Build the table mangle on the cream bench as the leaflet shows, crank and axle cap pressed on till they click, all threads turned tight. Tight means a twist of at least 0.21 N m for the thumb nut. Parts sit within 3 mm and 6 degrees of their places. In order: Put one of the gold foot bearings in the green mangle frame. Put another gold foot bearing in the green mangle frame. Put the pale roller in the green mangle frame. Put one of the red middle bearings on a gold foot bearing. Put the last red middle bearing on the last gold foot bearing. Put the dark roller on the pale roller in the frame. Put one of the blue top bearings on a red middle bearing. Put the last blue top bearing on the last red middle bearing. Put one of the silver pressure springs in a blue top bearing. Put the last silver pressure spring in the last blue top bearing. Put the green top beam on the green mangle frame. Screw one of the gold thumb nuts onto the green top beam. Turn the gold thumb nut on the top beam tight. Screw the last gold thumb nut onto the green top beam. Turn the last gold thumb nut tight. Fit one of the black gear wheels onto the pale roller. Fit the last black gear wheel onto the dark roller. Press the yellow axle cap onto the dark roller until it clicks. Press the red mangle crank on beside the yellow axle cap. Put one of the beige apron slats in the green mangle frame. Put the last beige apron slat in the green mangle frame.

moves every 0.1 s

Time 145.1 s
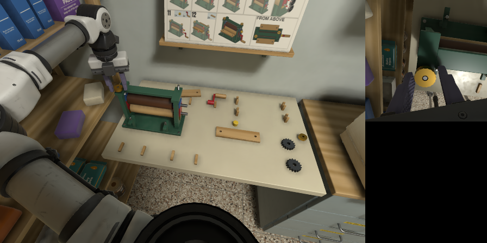C549 R445601377500600499596500527037e427549288 E510550

R500500500500444500500
R500500500500444500500
R500500500500444500500
R500500500500444500500
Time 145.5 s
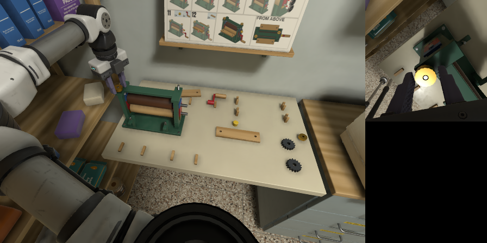C549 R445601377500600500550500587037e428545288 E510550

R500500500500447500463
R500499500500463500500
R500500500500482500500
R500500500500496500500
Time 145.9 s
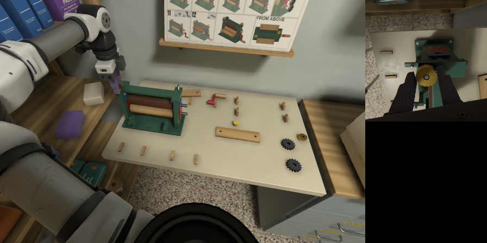C549 R446601377500600500499500600027e430542288 E510550

R499500499499506500500
R499500499500525500500
R499500499500543500500
R500500499500553500500
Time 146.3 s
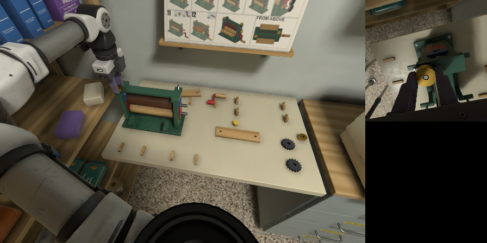C549 R445601377500600500528500596027e429543288 E510550

R500500500500556500500
R500500500500556500500
R500500500500556500500
R500500500500556500500
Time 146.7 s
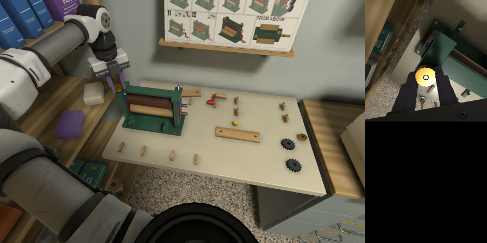C549 R445601377500600499587500549027e428547288 E510550

R500500500500556500500
R500500501500556500500
R501500501500556500500
R501500501500556500500
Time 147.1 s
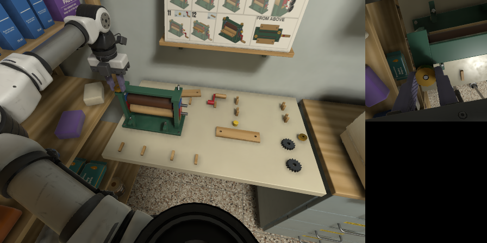C549 R445601377500600499597500474027e427551289 E510550

R501500501500556500500
R502500500500556500500
R502500500500556499500
R502500500500556499500
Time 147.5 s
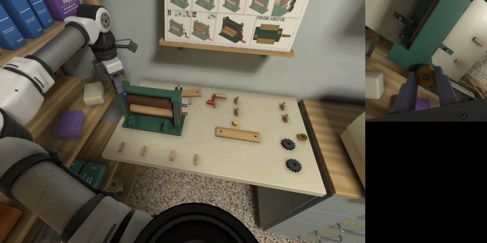C549 R445601377500600499551499414027e426554289 E510550

R502500500500556499500
R503500500500556499500
R503500499500556499500
R503500499500556499500
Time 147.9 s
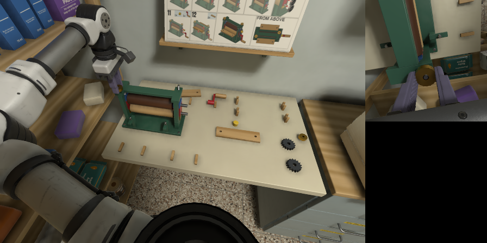C549 R445601377499600499477499403027e426556289 E510550

R503500499500556499500
R503500498500556499500
R503500498500557499500
R503500498500557499500
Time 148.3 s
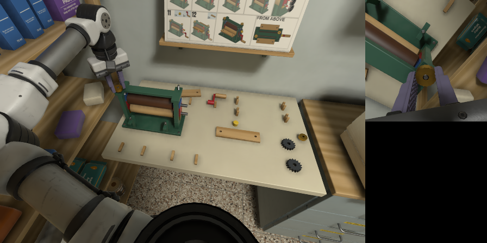C549 R445601377499600500415499447027e426558290 E510550

R502500498500553499510
R502500498499536499500
R502500497499518499500
hold
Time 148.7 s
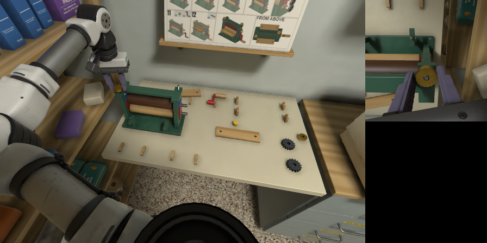C549 R445601377500600499400500497037e426560290 E510550

hold
R500500501500500500500
hold
hold
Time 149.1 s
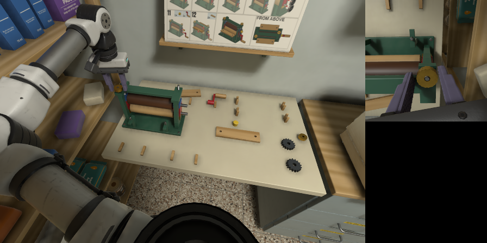C549 R445601377500600499400500498037e426560290 E510550

hold
hold
R500500500500478500500
R500500500500457500500
R500500500500445500500
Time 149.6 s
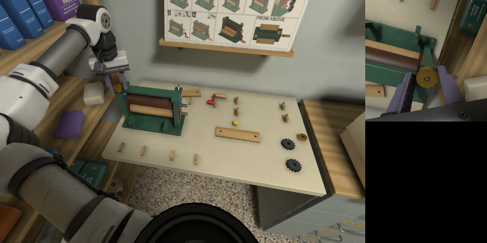C549 R445601377500600500408500462037e426559290 E510550

R500500500500444500500
R500500500500444500500e500498500
R500500500500444500500
R500500500500444500500
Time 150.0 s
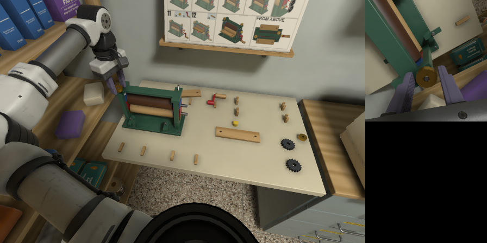C549 R445601377500600500461500408037e426558290 E510550

R500500499500444500500
R500500500500444500500
R500500500500444500500
R500500500500444500500
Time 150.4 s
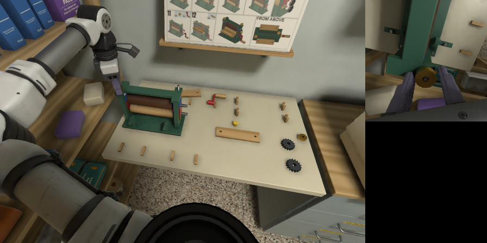C549 R445601377500600500537500407037e426556289 E510550

R500500500500444500500
R500500500500444500500
R500500500500443500500
R500500500500443500500
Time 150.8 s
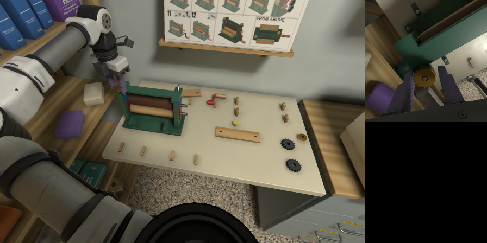C549 R446601377500600499592500460037e426553289 E510550

R499499500500444500500
R499499500500444500500
R500500500500444500500
R500500500500444500500
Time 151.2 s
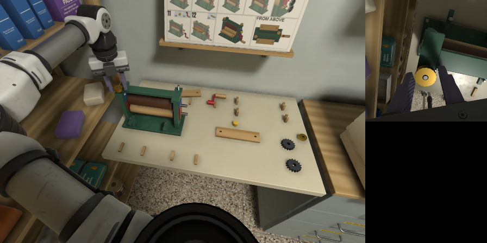C549 R445601377500600499593500536037e427549289 E510550

R500500500500447500463
R500500500500464500500
R500500500500483500500
hold
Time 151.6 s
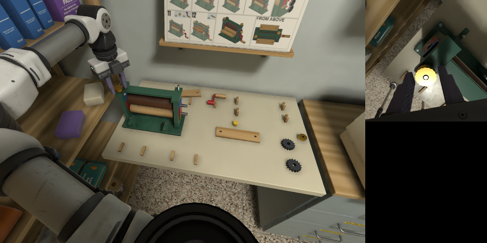C549 R445601377500600499570500572033e428547288 E510550

R500500500500505500500
R500500500500524500500
R500500500500543500500
R500500500500554500500
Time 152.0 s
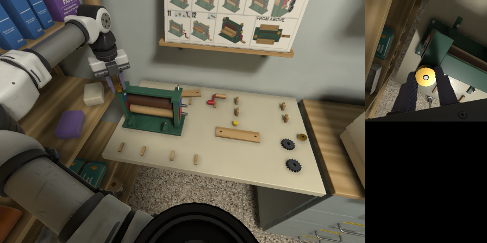C549 R445601377500600499592500539027e428548288 E510550

R501500500500556500500
R501500500500556500500
R501500500500556500500
R501500500500556499500
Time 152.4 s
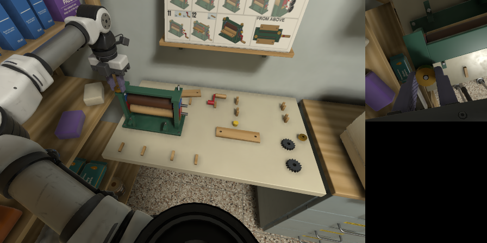C549 R445601377500600499593500464027e427551289 E510550

R501500500500556499500
R502500500500556499500
R502500500500555499500
R502500500500555499500
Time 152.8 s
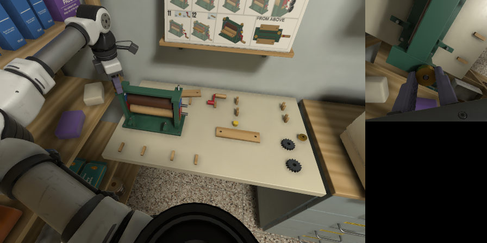C549 R445601377500600500542500409027e426554289 E510550

R502500500500556499500
R502500499500556499500
R502500499500556499500
R503500499500556499500
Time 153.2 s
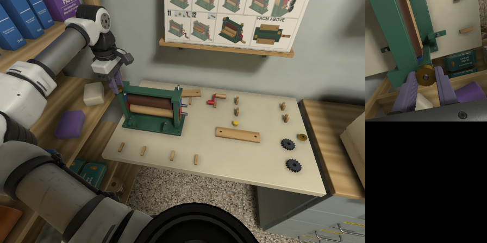C549 R445601377500600500467500406027e426557289 E510550

R503500499500556499500
R502500499500556499500
R502500498500556499500
R502500498500556500500
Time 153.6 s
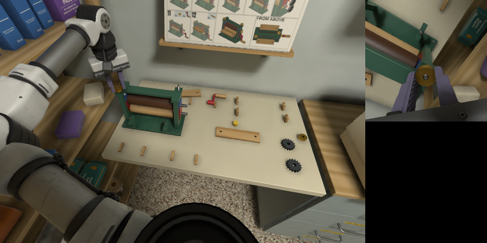C549 R445601377500600500411500455027e426559290 E510550

R502500498500553500510
R502500498499537499500
R502500498499518499500
R501500499500505500500
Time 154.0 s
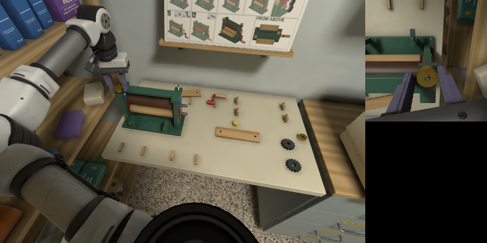C549 R445601377500600499400500498037e426560290 E510550

hold
R500500500500500500500
hold
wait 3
R500500500500478500500
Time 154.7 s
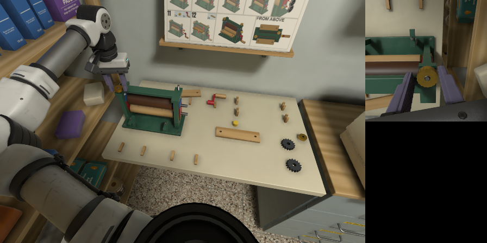C549 R445601377500600500400500498037e425560290 E510550

R500500500500457500500
R500500500500445500500
R500500500500444500500e500500500
R500500500499444500500
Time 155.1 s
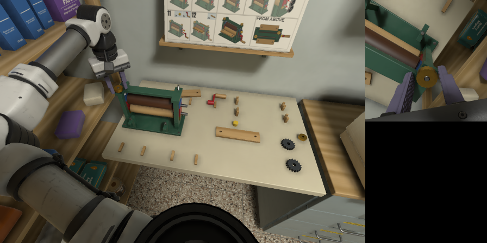C549 R445601377500600500423500437037e426559290 E510550

R500500500499444500500
R500500500500444500500
R500500500500444500500
R500500500500444500500
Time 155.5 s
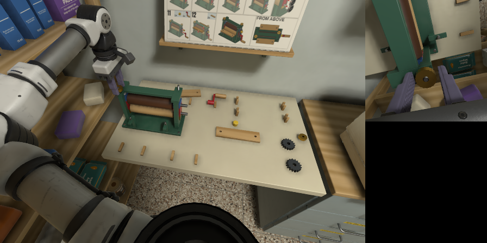C549 R445601377500600499489499401037e426557290 E510550

R500500500500444500500
R500500500500444500500
R499500500500444500500
R499500500500443500500
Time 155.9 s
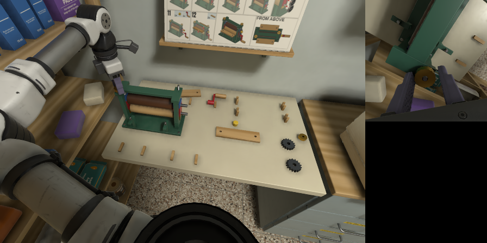C549 R445601377500600500562499422037e426555289 E510550

R500500500500443500500
R500499500500444500500
R500499500500444500500
R500500500500444500500
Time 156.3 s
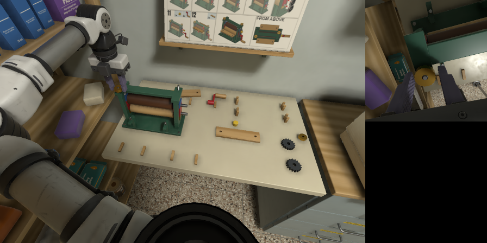C549 R445601377500600500599500488037e427552289 E510550

R500500500500444500500
R500500500500444500500
R500500500500447500463
R500500500500464500500
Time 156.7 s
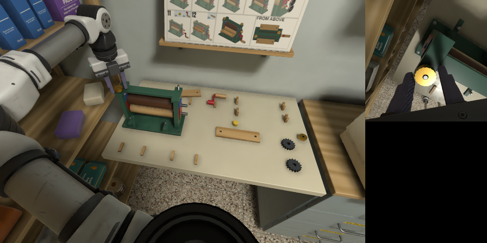C549 R445601377500600500580500560037e427548288 E510550

R500500500500483500500
hold
R500500500500505500500
R500500500500525500500
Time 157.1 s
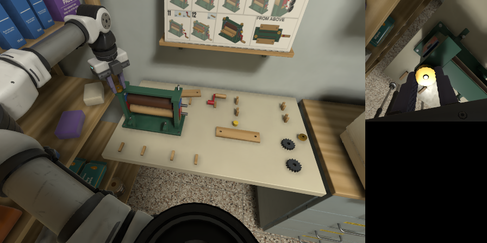C549 R445601377500600500571500570027e428547288 E510550

R500500500500544500500
R500500500500555500500
R500500500500556500500
R501500500500557500500
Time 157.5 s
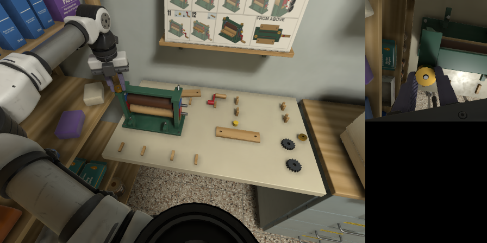C549 R445601377500600500599500510027e427550288 E510550

R501500500500557500500
R501500500500557500500
R501500500500557500500
R502500500500557500500
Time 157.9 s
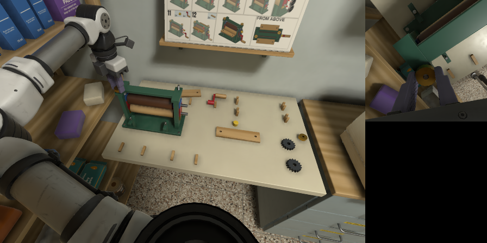C549 R445601377500600499578500437027e426554289 E510550

R502500500500557500500
R502500500500557500500
R502500500500557500500
R502500499500557500500
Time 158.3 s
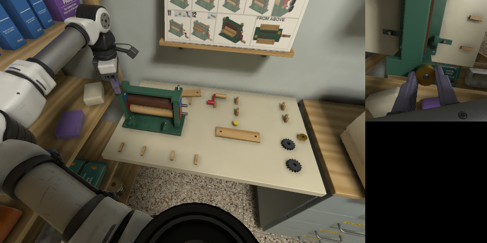C549 R445601377500600499510499401027e426556289 E510550

R503500499500553499500
R503500499500535499500
hold
hold
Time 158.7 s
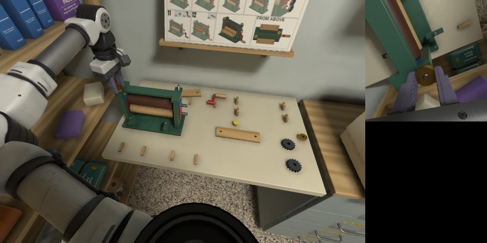C549 R445601377500600500462500407027e426557290 E510550

R502500499500502500500
hold
hold
R502500499499516499500
R502500499499531499500
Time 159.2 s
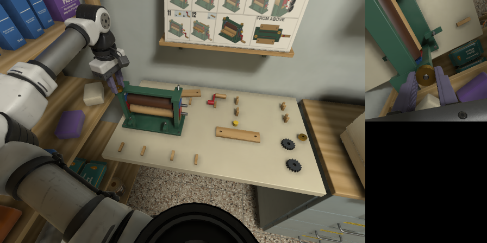C549 R445601377500600500451500413027e426558290 E510550

R502500499500539500500
R501500499500537500500
R501500500500525500500
hold
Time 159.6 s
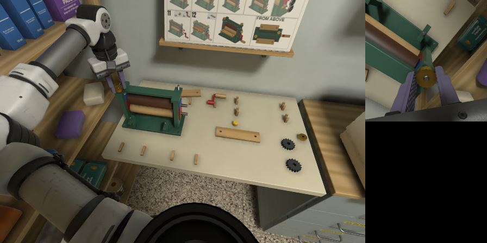C549 R445601377500600499421500439029e426559290 E510550

hold
hold
R500500500500501500510
R500500500500501500508
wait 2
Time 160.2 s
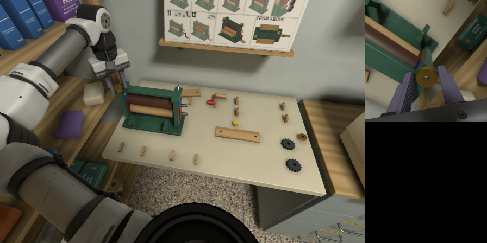C549 R445601377500600499420500440039e426559290 E510550

hold
hold
R501495500500499500503
R502486499
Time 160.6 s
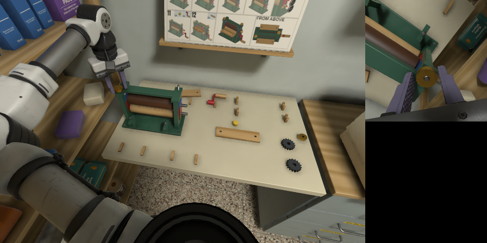C549 R445601377500600499420500440037e426558290 E510550

R515481498500494500500e504480498
R536485495500487500500e506477501
R553491494500482500500e508481505
R560496493500480500500
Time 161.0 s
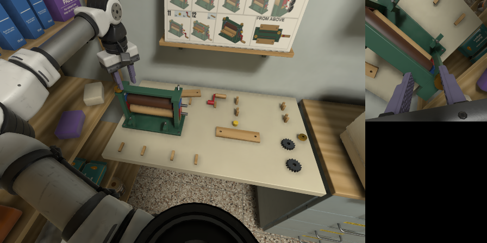C549 R458595375500600499430500429040e428551291 E510550

R560497493500480500500
R561497492500480500500
R560498492500480500500
R560501492500479500500e516495521
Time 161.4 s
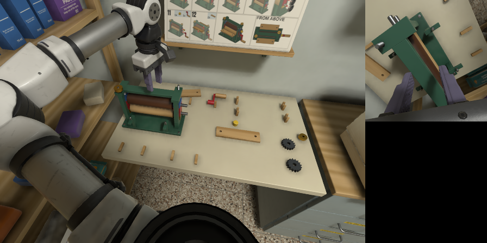C549 R482594372499600500452499412040e433546296 E510550

R560504492499479499500e517499523
R559507492500479499500
R557510492500479500500
R556513491500479500500
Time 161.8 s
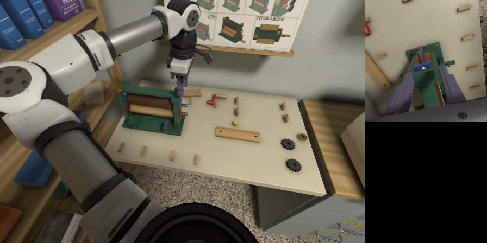C549 R505596368499600499480499402040e441545306 E510550

R555516490500479500500
R555519490500479499500
R555520490500479499500
R555520491500479500500
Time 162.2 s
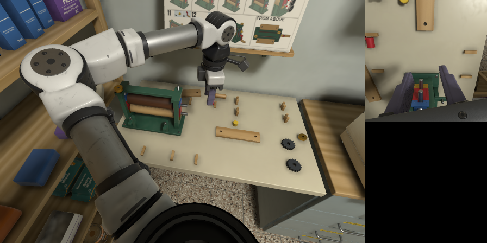C549 R527604364499600499509499400040e452544315 E510550

R555521491500480500500
R556521491500481500500
R556520492500481499500
R557519493500482500500
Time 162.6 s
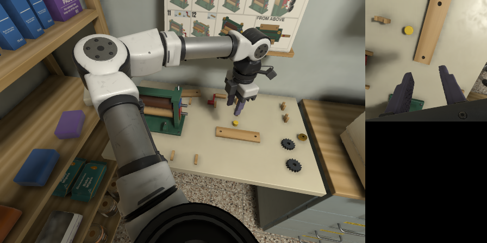C549 R550612360499600499535499406040e467544325 E510550

R557520494501483500500
R557520494501484500500
R557519495500485499500
R557518495500486499500
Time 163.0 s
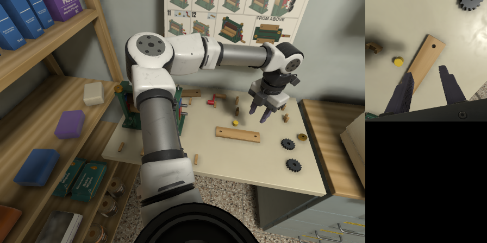C549 R573620358499600499556500417040e487547333 E510550

R558519495500486500500
R558519495501485500500
R558519495501485500500
R557519496501485500500
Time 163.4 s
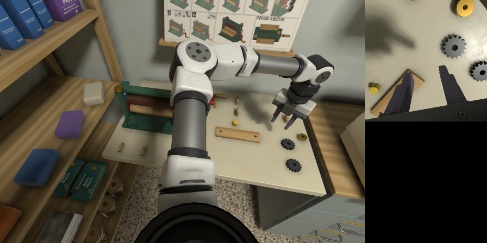C549 R596627356499600499572500430040e510553336 E510550

R557519496500486500500
R557519495500486499500
R549520496501488499500
R534520497501491499500
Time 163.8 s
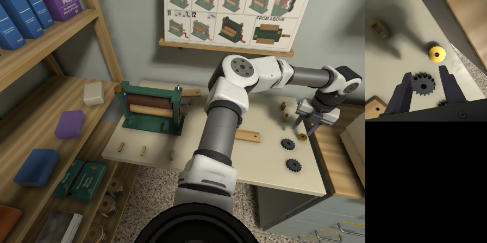C549 R618635353499600499584500445040e532560333 E510550

R518516499501495500500
R507508500
hold
R500499501500500499500
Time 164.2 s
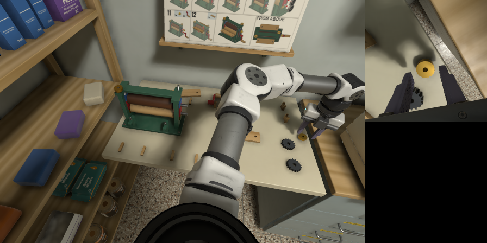C549 R623639353499600499586501449040e537563332 E510550

hold
R500502501
R500508500
R500515500
